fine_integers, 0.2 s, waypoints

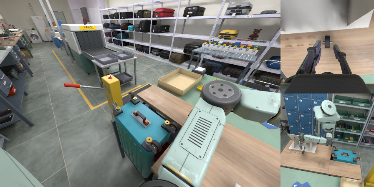R 448 -428 88, 0 0 -100, 45 89 0, 38. Base. Head 26 37. Camera 234 38 501, 72 35 -60, 44 -90 0
44835,-42765,8782,-7252,-30532,59,3816,0,0,0,4516,6478

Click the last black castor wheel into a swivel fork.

44830,-42757,6790,-7235,-30530,46,3816,-16,-10,0,4493,6476
